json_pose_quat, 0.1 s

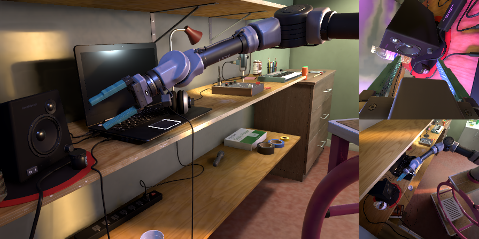R 449 731 1028, -33 86 -38, 48 -19 -86, 80. Camera -236 602 1194, 96 -10 -28, -12 -99 -5
{"arm": {"position": [0.449, 0.731, 1.028], "rotation": [0.556, -0.773, -0.307, -0.005], "gripper": 0.080}}

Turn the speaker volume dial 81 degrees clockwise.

{"arm": {"position": [0.449, 0.729, 1.032], "rotation": [0.555, -0.773, -0.307, -0.003]}}
